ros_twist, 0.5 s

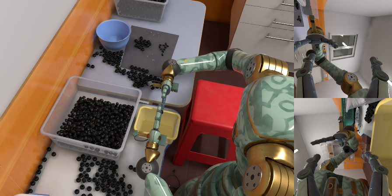R 341 -103 861, -1 100 3, 0 3 -100, 72, tips 0 -43 97, 0 41 98. L 341 -44 902, 0 -93 37, 0 37 93, 83, tips 0 50 96, 0 -50 96. Camera 290 451 1604, 11 -60 -79, -97 -22 3

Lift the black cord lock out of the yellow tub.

right_twist: {linear: {x: -0.001, y: 0.001, z: 0.008}, angular: {x: 0.22, y: 0.04, z: 0.07}}
right_gripper: {position: 0.043}
right_thumb: {thumb_x: 0.000, thumb_y: 0.017, thumb_z: 0.000}
right_index: {index_x: 0.000, index_y: -0.033, index_z: -0.001}
left_twist: {linear: {x: 0.000, y: 0.001, z: 0.014}, angular: {x: 0.00, y: 0.00, z: 0.00}}
left_gripper: {position: 0.083}
left_thumb: {thumb_x: 0.000, thumb_y: 0.000, thumb_z: 0.000}
left_index: {index_x: 0.000, index_y: -0.002, index_z: 0.002}
